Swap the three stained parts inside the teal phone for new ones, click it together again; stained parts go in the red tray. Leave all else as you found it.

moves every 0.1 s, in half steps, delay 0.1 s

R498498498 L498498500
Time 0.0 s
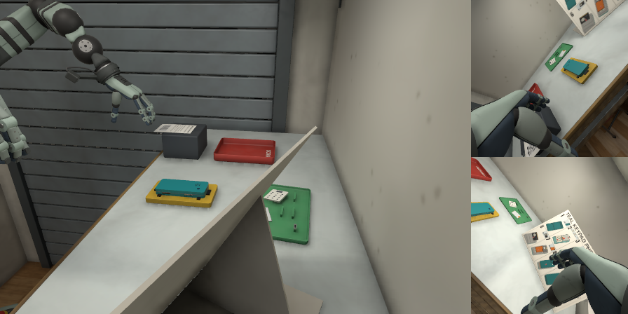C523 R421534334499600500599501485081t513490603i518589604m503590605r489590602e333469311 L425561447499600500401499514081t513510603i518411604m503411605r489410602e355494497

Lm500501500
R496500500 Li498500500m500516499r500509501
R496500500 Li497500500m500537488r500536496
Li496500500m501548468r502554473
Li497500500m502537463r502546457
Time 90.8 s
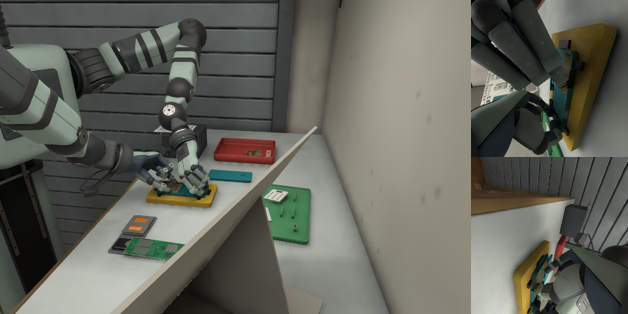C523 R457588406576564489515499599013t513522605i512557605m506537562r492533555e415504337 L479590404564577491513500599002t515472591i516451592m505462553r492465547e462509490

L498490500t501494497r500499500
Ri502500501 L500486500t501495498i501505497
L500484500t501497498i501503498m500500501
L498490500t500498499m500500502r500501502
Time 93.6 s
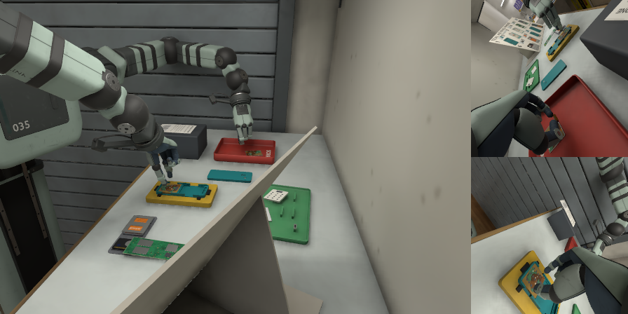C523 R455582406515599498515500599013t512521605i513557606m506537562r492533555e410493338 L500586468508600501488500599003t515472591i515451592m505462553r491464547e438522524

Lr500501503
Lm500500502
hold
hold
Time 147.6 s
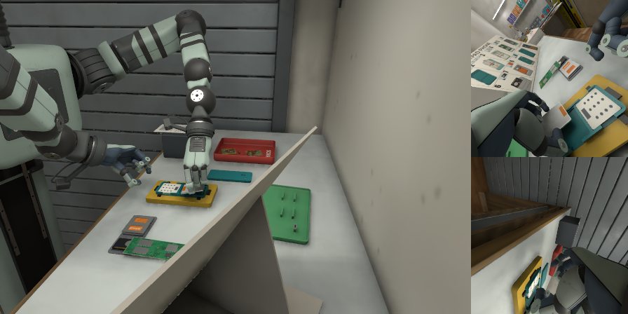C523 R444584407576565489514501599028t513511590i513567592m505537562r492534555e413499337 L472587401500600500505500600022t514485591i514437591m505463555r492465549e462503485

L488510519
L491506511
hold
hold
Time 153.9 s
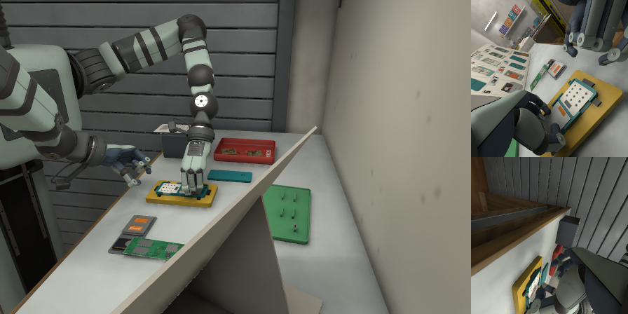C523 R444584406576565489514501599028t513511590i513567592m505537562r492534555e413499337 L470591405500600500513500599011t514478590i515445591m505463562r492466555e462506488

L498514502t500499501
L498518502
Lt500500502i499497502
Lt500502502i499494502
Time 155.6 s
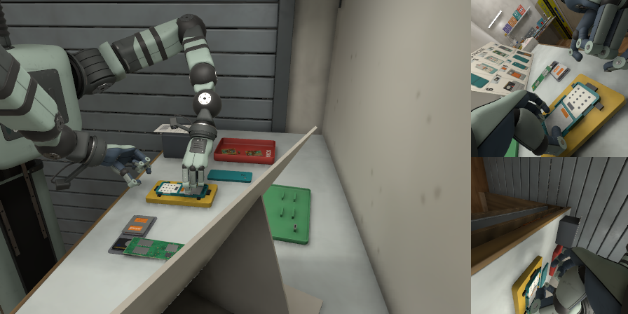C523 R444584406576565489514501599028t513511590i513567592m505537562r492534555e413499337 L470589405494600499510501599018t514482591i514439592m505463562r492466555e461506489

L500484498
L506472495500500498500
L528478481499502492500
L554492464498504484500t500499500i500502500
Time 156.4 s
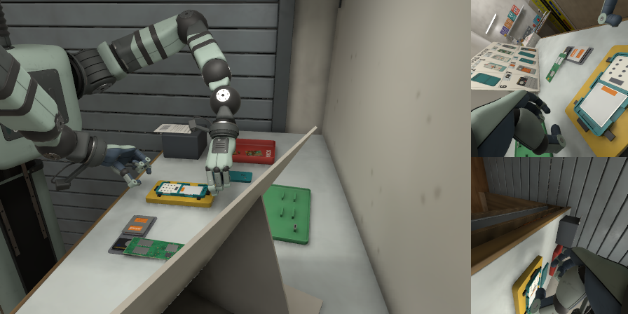C523 R444584406575565489514500599028t513511590i513567592m505537562r492534555e413499337 L489586394510599497515501599012t514478590i514443591m505463562r492466555e464504478

L589498446495506474500t500494498i501507498m500500499r500500499e515520434
L588498444495506474500t500501500i500501500m500500501r500500499e512522430
L589502446495506474500t500499500i500502500e510528428
L587502446495506474500t500503501i499496501m500500501r500500501e508536429
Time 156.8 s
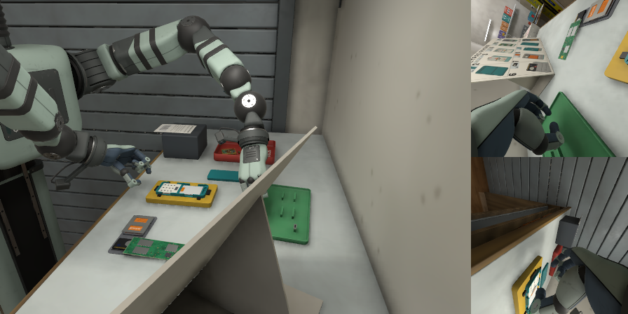C523 R443584406576565489514501599028t513511590i513567592m505537562r492534555e413499337 L508585383527596493520501598009t514476590i515447591m505463562r492466555e467508465

L575506454497504476500t500501501e507542433
L560510463498504480500
L538514478
L519516488
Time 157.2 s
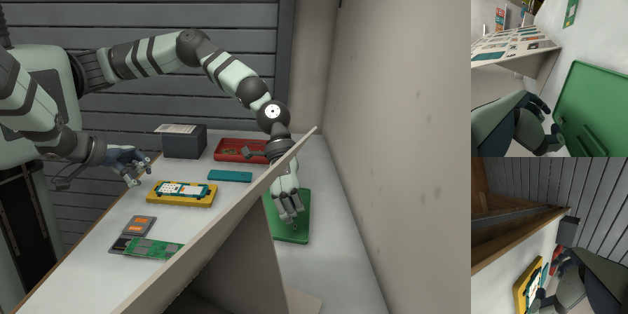C523 R444584406576565489514500599028t513511590i513567592m505537562r492534555e413499337 L524587374540591490524500597012t514478591i514443591m505463563r492466556e468515451

L506510497
hold
L496498500500500498500
L496498500
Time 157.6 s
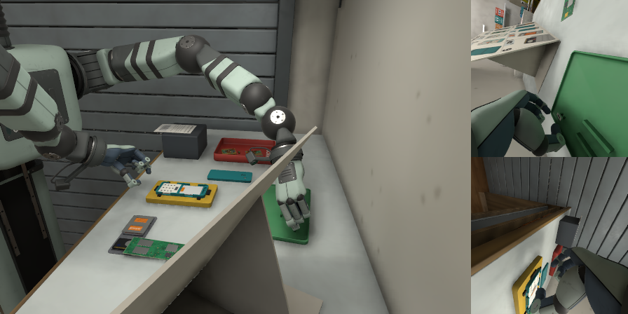C523 R443584406576565489514501599028t513511590i513567592m505537562r492534555e413499337 L526589373541591490524500597012t514478591i514443591m505463563r492466556e468518448

hold
hold
hold
L496500500494500501500
L496502500488500503500
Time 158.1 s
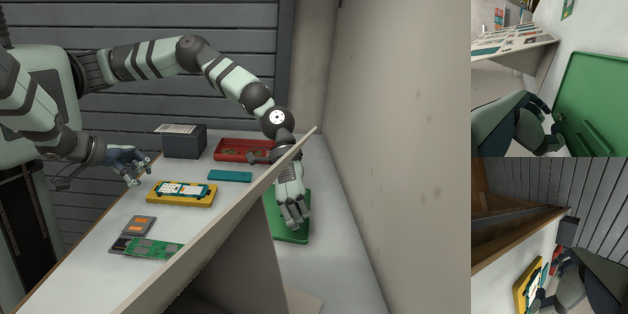C523 R443584406576565489514500599028t513511590i513567592m505537562r492534555e413499337 L526589373541591490524500597012t514478591i514443591m505463563r492466556e468518448

L496502502484500504500
L496502502482500504500
L496510502
L496518500496500500500
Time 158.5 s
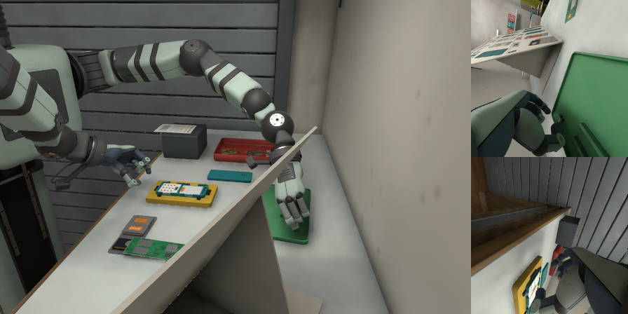C523 R444584406576565489514500599028t513511590i513567592m505537562r492534555e413499337 L526590373538590480524511596012t514478591i514443591m505463563r492466556e469521453

L496518498
L496518498
L498510500
hold
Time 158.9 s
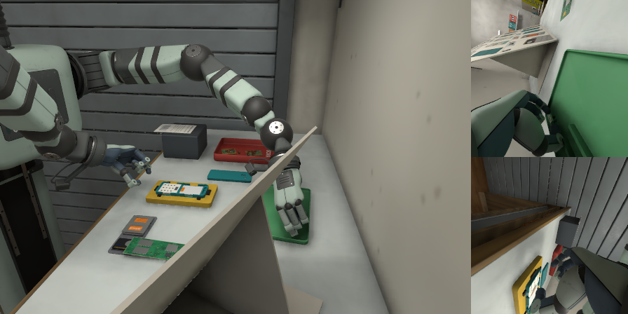C523 R443584406576565489514500599028t513511590i513567592m505537562r492534555e413499337 L526594372539590479524512596012t513478591i514443591m505463563r492466556e470524453

hold
Lt502500500
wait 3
L496500500504498500500
L496496498508498499500
L496492498512500497500t503501501
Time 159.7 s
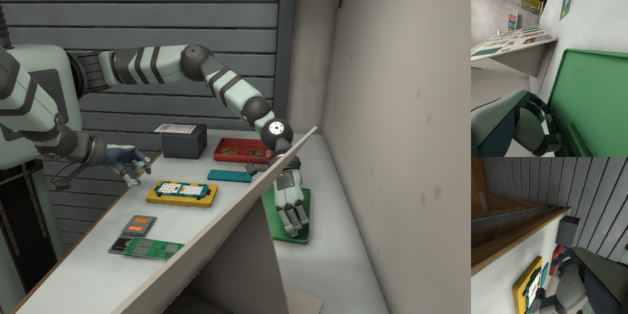C523 R443584406576565489514500599028t513511590i513567592m505537562r492534555e413499337 L526594373539590480524511597011t513477590i514443591m505463563r492466556e470524452

L494488499514502496500
L496488498512500497500t501501500
L498490498508500497500t499500500
hold
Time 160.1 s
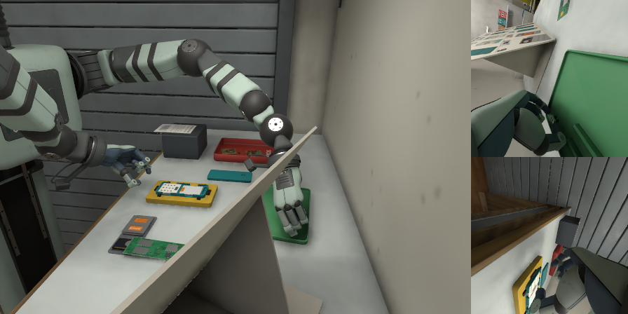C523 R443584406576565489514500599028t513511590i513567592m505537562r492534555e413499337 L525592372541591488524502597012t516478591i514443591m505463563r492466556e469520449

L498496502
Lt499500500
hold
hold
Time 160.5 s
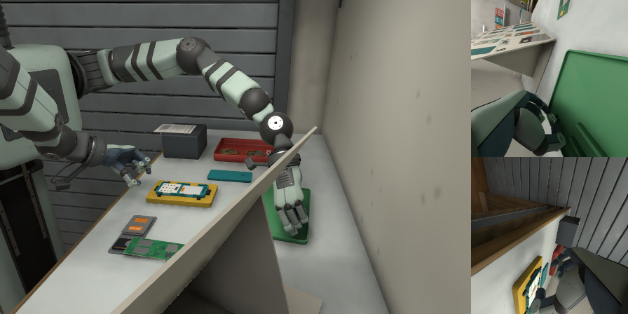C523 R444584406576565489514500599028t513511590i513567592m505537562r492534555e413499337 L525592373541591490524500597012t515478591i514443591m505463563r492466556e468519448

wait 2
L496498498
L494498499500498500500t500498500i500501500
Lt500495500i500505500
hold
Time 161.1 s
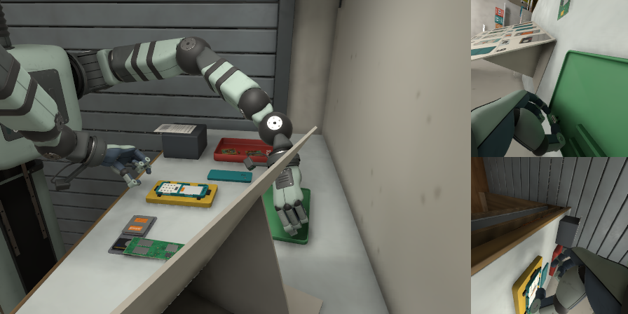C523 R444584406576565489514500599028t513511590i513567592m505537562r492534555e413499337 L525592372541591490523500597011t514477591i514444591m505463563r492466556e468519448

Li500505500
Li500505500
Lt500499500i500505500
Lt500499500i501505500
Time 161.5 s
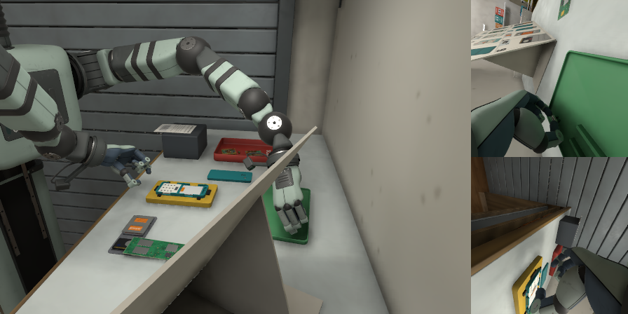C523 R443584406576565489514500599028t513511590i513567592m505537562r492534555e413499337 L525592372541591490523500597004t514473591i515450592m505463562r492466556e468519449

Lt500498500i501505500
Lt500500499i500501499
Lt501497497i501503497m500500498r500500498
Lt501496497i501504497m500500497
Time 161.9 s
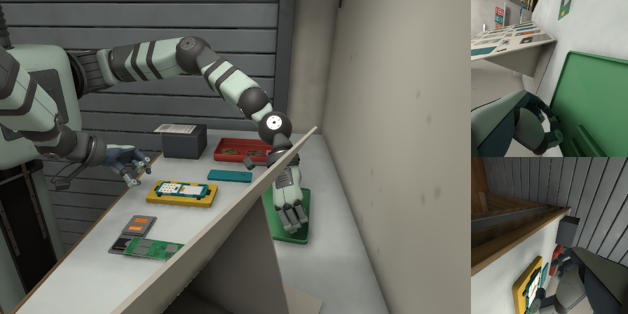C523 R443584406576565489514500599028t513511590i513567592m505537562r492534555e413499337 L525592372541591490523500597003t514473591i515452592m505463562r492466556e468519449

Lt501494498i501505498r500500497
Lm500500497
Lm500500497r500500498
Lt501494497r500500498
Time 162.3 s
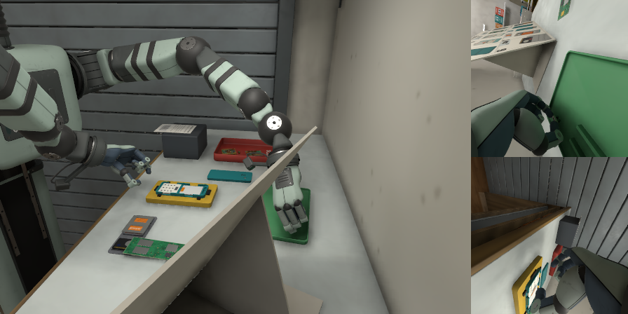C523 R443584406576565489514500599028t513511590i513567592m505537562r492534555e413499337 L525592372541591490523500597003t514473591i516452592m505463559r492466553e468519449

L498498500m500500497r500500498
L498490500
L496482500m500500498r500500498
L489476505m500500498r500500498
L479476512
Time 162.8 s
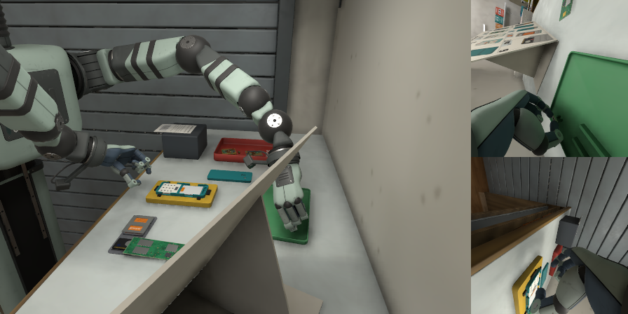C523 R444584406576565489514500599028t513511590i513567592m505537562r492534555e413499337 L525591372541591490523500597003t515473591i516452592m505463556r492466551e468518449

L459480529500498500500t500495498m500499498r500499498
L436488541500496500500t500497498i500503498m500499500r500499499e497464565
L419492553500494500500t500497499m500500501r500499500e494464577
L410494558500494500500m500500502r500499501e490468578
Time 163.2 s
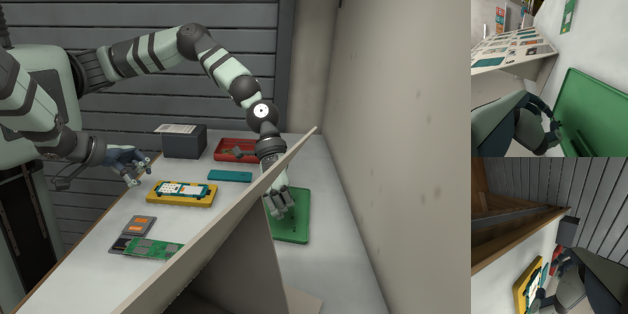C523 R444584406576565489514500599028t513511590i513567592m505537562r492534555e413499337 L517587378541591490522500598004t514473591i516452592m505462554r492465548e468511458

L406496561500494500500t501496498i501504498e486472574
L406498559502494500500t501495498e484478570
L406498559502494502500i501505498
L408498558500494502500t501494497m500500499r500500499
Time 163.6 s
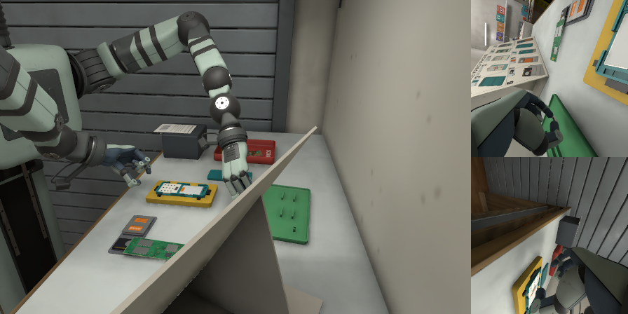C523 R443584406576565489514500599028t513511590i513567592m505537562r492534555e413499337 L498586390542590492517500599004t515473591i516452592m505463555r492465549e465504475

L417500553500494500500m500500498
L430502544i501505497r500499498
L453508529
L473510515
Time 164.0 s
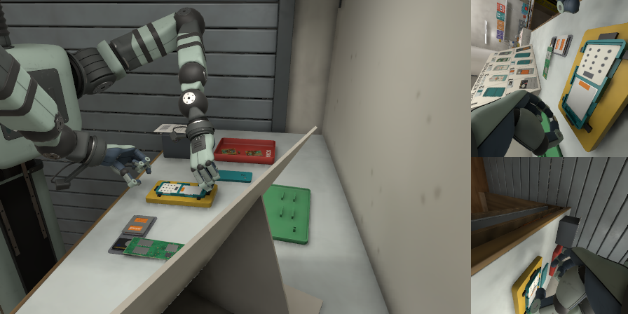C523 R443584407576565489514501599028t513511590i513567592m505537562r492534555e413499337 L483586400542590494513500599004t515473591i515452592m505462554r492465548e460502487

L489506505
L494502501
hold
hold
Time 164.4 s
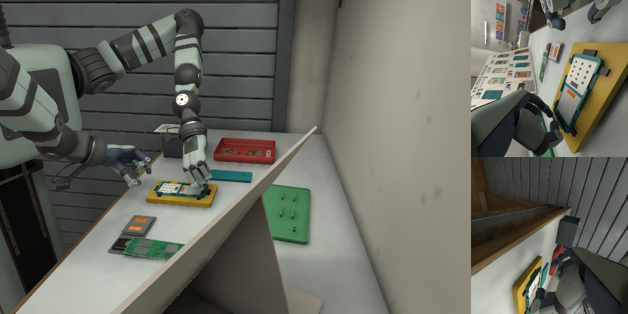C523 R444584406575565489514500599028t513511590i513567592m505537562r492534555e413499337 L478588404542590494513500599004t515473591i516452592m505462553r492464547e460503489

hold
L498498498500498500500
hold
hold
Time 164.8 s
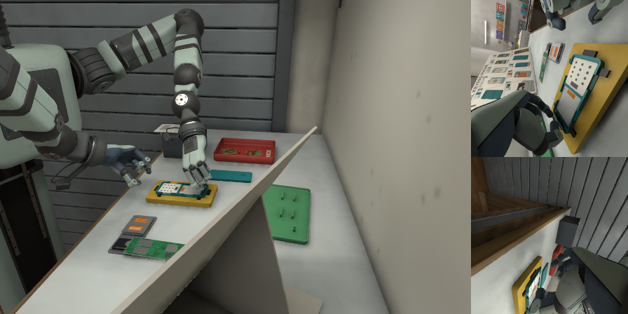C523 R444584406576565489514501599028t513511590i513567592m505537562r492534555e413499337 L478588404542591494513500599004t515473591i516452592m505462553r492464547e460503489

hold
R498492500 L498500500500500502500
R498486500 L500500500498500504500
R496484500 L500502500495500509500
R496486500 L500502500493500511500
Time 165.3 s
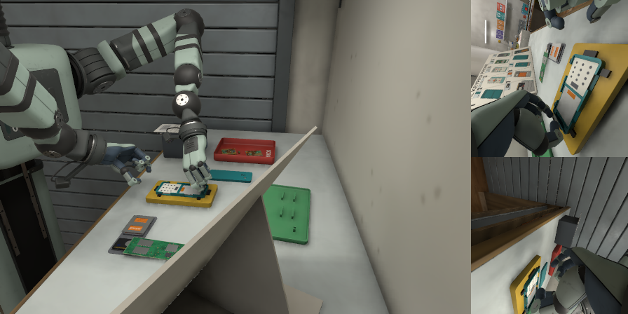C523 R444582406576564489514500599028t513511590i513567592m505537562r492534555e412497338 L478588403541591494512501599004t515473591i516452592m505462553r492464547e460503489

L500502500493498511500
L498502500495498509500
L498502500495500507500
L498500498496500504500
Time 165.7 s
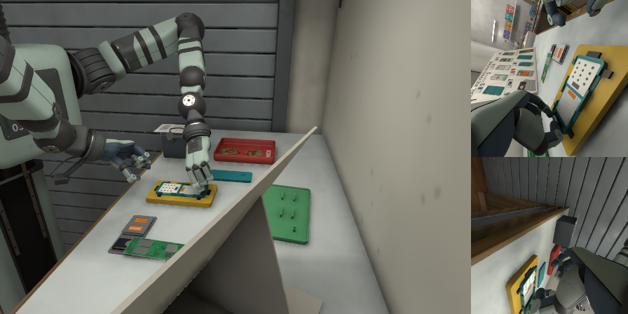C523 R443581407575565489514501599028t513511590i513567592m505537562r492534555e411494339 L478589404534594490511506599004t515473591i516452592m505462553r492464547e460505491

R498498498
hold
hold
hold
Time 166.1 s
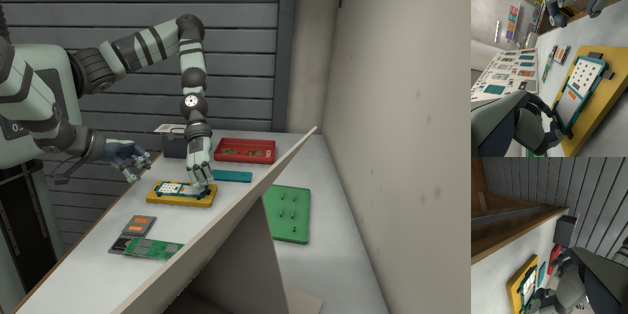C523 R443581406576565489514500599028t513511590i513567592m505537562r492534555e411494338 L478589403532594489511508599004t515473591i516452592m505462553r492464547e460506492

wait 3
L498502498
L498506498
L498508500t501495498i501506496m500500499
L498506500
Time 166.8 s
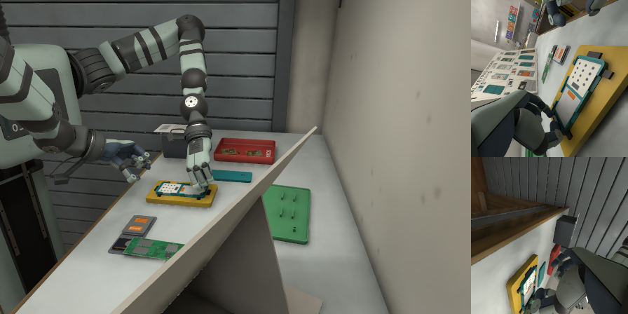C523 R443581406576565489514501599028t513511590i513567592m505537562r492534555e411494338 L478589403532594489511508599004t515473591i516452592m505462553r492464547e460507492

hold
L498502500t500496499i500504498
Lt500499500i500502500
Lt500501500i500499500
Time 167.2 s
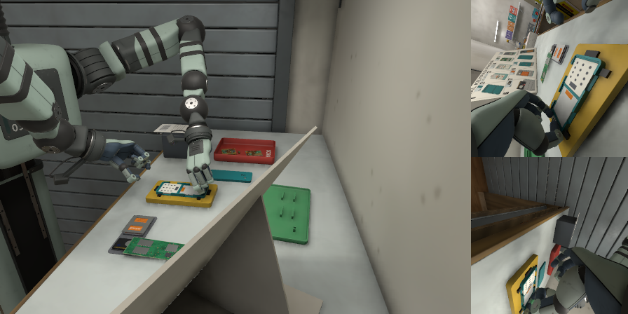C523 R443581406576565489514501599028t513511590i513567592m505537562r492534555e411494338 L478590403532594489511508599004t515473590i516452592m505463553r492464547e460507492

hold
Lt500502500
Li500498500
Lt500504501i500498500
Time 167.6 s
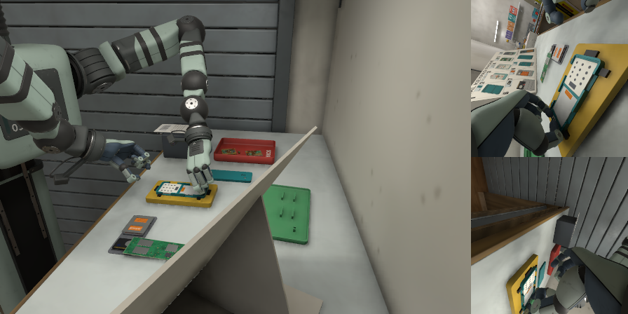C523 R443581406576565489514501599028t513511590i513567592m505537562r492534555e411495338 L478590403532594489511508599004t515473590i516451592m505463553r492464547e460507492

hold
Lt501504502
L498498500
L498496500t501503502
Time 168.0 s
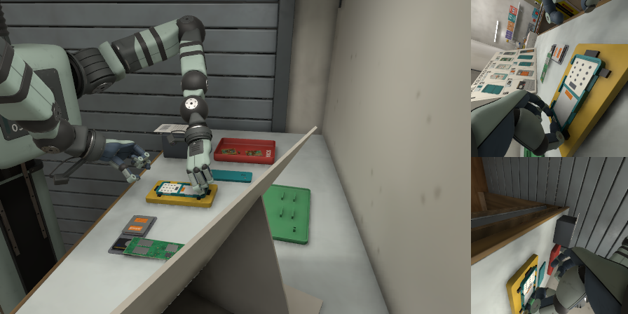C523 R443581406576565489514500599028t513511590i513567592m505537562r492534555e411494338 L478590403532594489511508599007t515475590i516449592m505463553r492464547e461507492

L498494500t501503501
L498490500
L496490500t500501500i500499500m500500501
L496490498t499497500i499498500m500501505r500501504
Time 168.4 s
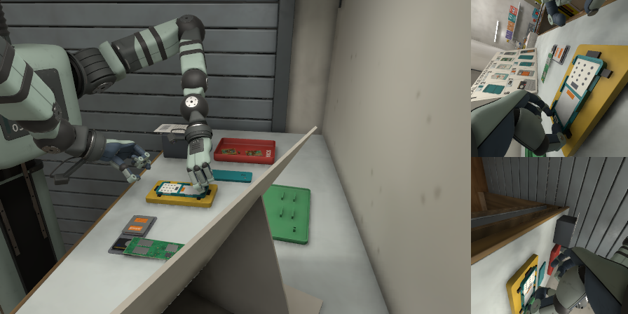C523 R444581406576565489514500599028t513511590i513567592m505537562r492534555e411494338 L478589404532594489511508599010t516478591i516449592m505463553r492464547e460506492

Lt499496500m500502506r500502505
Lm500501506r500502506
Lt500497499m500500505r500501505
Lm500499504
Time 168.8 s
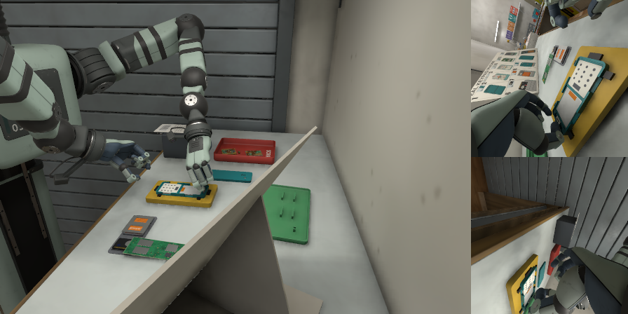C523 R443581406576565489514501599028t513511590i513567592m505537562r492534555e411494338 L478588404532594489511508599007t515475591i515447592m505464559r492466552e460506492

hold
hold
hold
L498498500503500506500t500498500i501504500
L498500500504502514500t500497500i501505500
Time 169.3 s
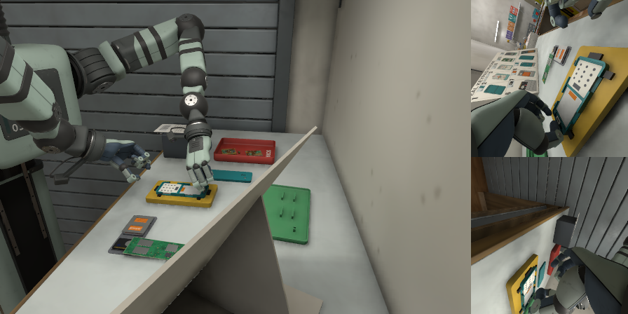C523 R443581406576565489514501599028t513511590i513567592m505537562r492534555e411494338 L478588404532594489511508599006t515473590i515447592m505463562r492466555e460506492

L498500498506502521500
L498500498507502527500t500497500
L498500500510502533500t500498499i500504498e508504481
L498502500510504537500t500501500i500500499
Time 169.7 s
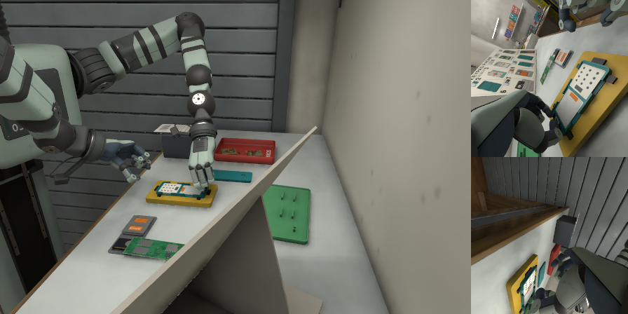C523 R443581406576565489514501599028t513511590i513567592m505537562r492534555e411494338 L478589404518598492511506599001t515471590i516452592m505463562r492466555e460505490

L498504500510504537500t500501500i500500499
L500502500510502535500t500499501i500499501
L498502500509502529500
L498502498507502523500
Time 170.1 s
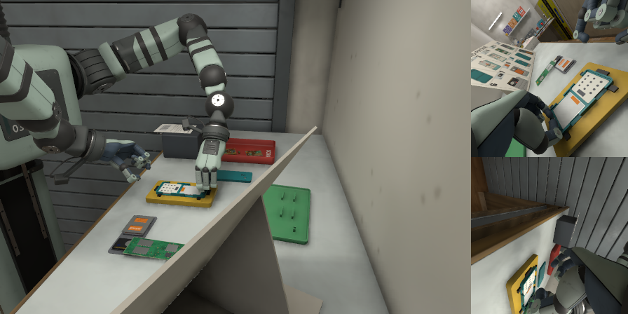C523 R444581406576565489514501599028t513511590i513567592m505537562r492534555e411494339 L477590404495600498512502599000t515471590i516453591m505463562r492466555e463506485

L498506498504502514500
L498510500501500506500
L498512500500500502500
L496514500
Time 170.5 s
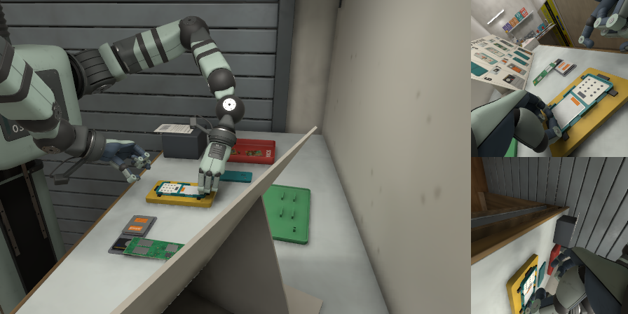C523 R443581406576565489514501599028t513511590i513567592m505537562r492534555e411494339 L477591404480598502513500599000t515469590i516452592m505463562r492466555e464508482

L496514500
L498510500t499503501i499497501
L498502500t499505501i499494501
L498492500502500498500t499506501i499493501
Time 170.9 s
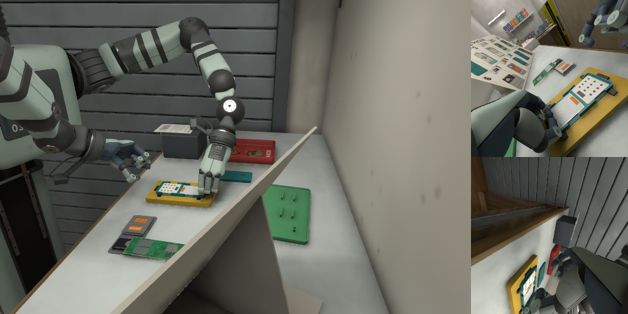C523 R443581407576565489514501599028t513511590i513567592m505537562r492534555e411494339 L477591404479598502513501599000t515469590i516453591m505463562r492466555e464508481

L498488500499500492500t499507502i499493501
L496490500496498484500t499503501i499498500
L494492501493498475500t500499500i500501500
L494494499491498469500
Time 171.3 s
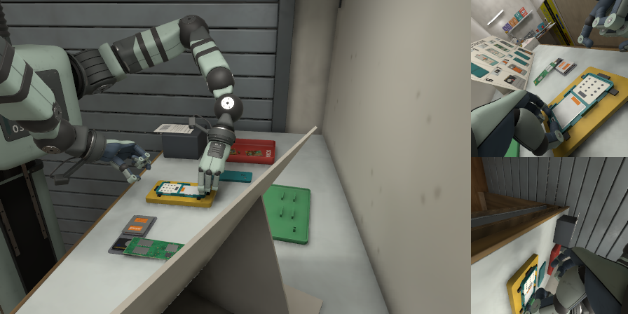C523 R444581406575565489514500599028t513511590i513567592m505537562r492534555e411494339 L477590404483598502513500599007t514475591i515446592m505463562r492466555e463506483

L498494498490496467500i500502500
L498496498490496467500
L498494498492498467500
L496496498493498469500e494504523
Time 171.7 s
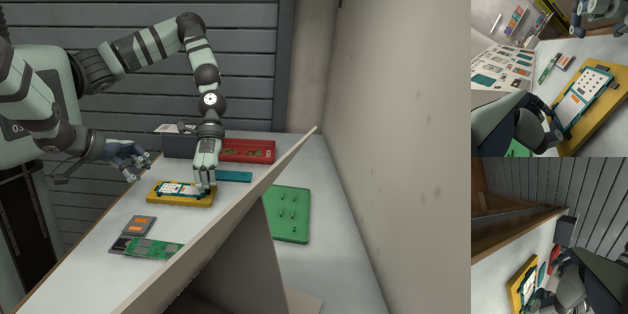C523 R443581406576565489514501599028t513511590i513567592m505537562r492534555e411494339 L478589404508600495511504599005t514473591i515448592m505463562r492466555e461505488

L496496498493498473500
L496498500494498479500
L498498500496498484500
L498498498497500490500
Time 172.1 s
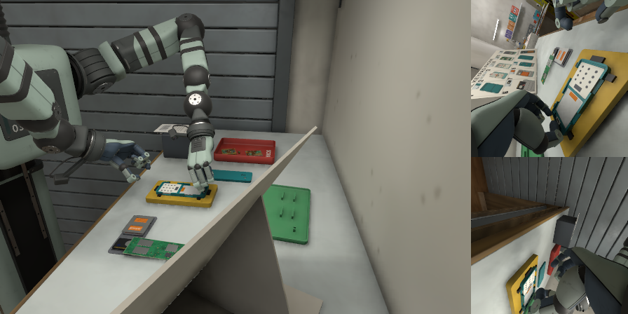C523 R443581406576565489514500599028t513511590i513567592m505537562r492534555e411494339 L478589404526596491511507599005t514473591i515448592m505463562r492466555e460506492

L498498498497500494500
hold
hold
hold
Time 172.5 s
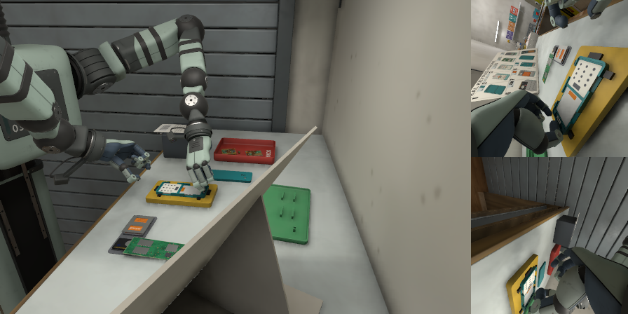C523 R443581406576565489514500599028t513511590i513567592m505537562r492534555e411494339 L478588404532594489511508599005t514473591i515448592m505463562r492466555e460506493

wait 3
L498484498t500505500i500496500
L496472496502504500500t499508500i499492499
L482476486506522501500t499511500i499489499
L469492475510542503500t499512500i499489499
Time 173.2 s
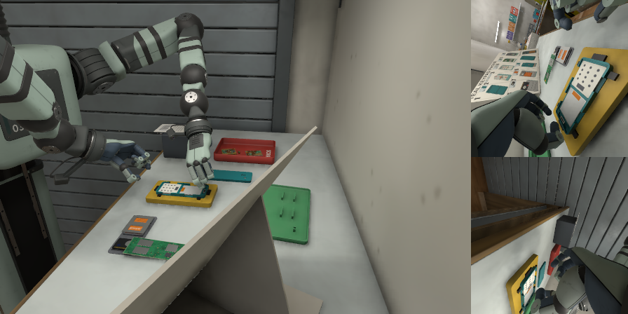C523 R444581406576565489514501599028t513511590i513567592m505537562r492534555e411494339 L478586403532594489512508599010t514476591i515445592m505463562r492466555e459505493

L458502464513558507500t499509500i499491500
L453504459515568506500
L451502457515570506500
L449500455517570506500t500501500e514490406
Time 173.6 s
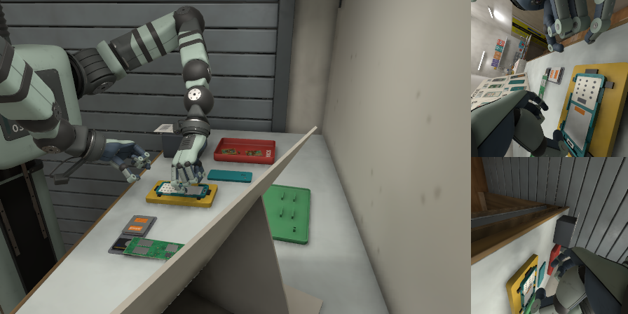C523 R444581406575565489514501599028t513511590i513567592m505537562r492534555e411494338 L471585397523596486548501588027t513488591i513433591m505463562r492466555e461501482

L449502457517572508500
L449502455517572508500
L451502457515572506500
L451504457515572506500
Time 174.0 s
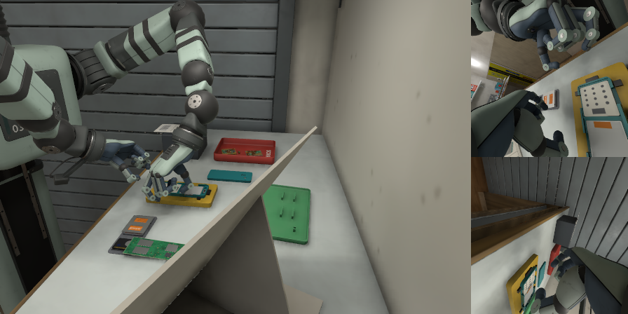C523 R444581406576565489514501599028t513511590i513567592m505537562r492534555e411494339 L460586388511599489586496551028t513489591i513432591m505463562r492466555e463498461

L456506463517570506500
L460508466517566506500
L465512472513552505500
L469518477506534503500
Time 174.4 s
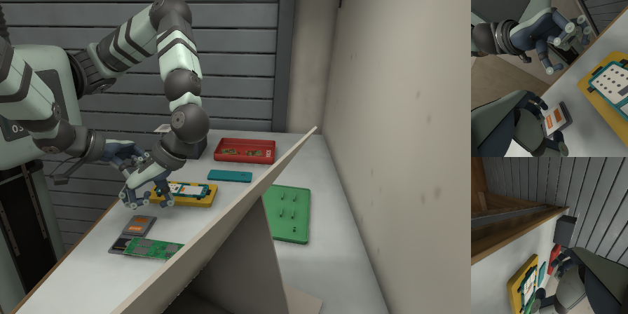C523 R443581406576565489514500599028t513511590i513567592m505537562r492534555e411494339 L451587379502600497600498502028t513489591i513432591m505463562r492466555e457498435

L480522486502516502500
L491520495
L498512500
hold
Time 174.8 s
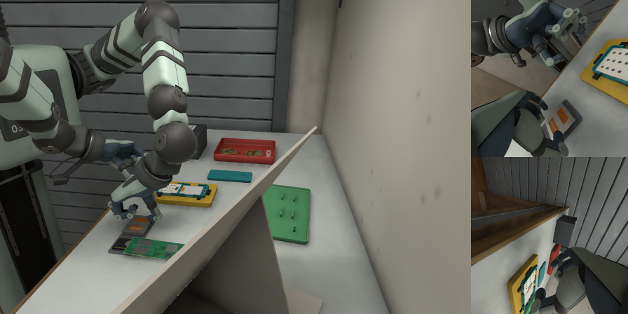C523 R443581406576565489514500599028t513511590i513567592m505537562r492534555e411494339 L447591376500600500599500486028t513489591i513432591m505463562r492466555e453502425

L498500500
hold
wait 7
L500498504
hold
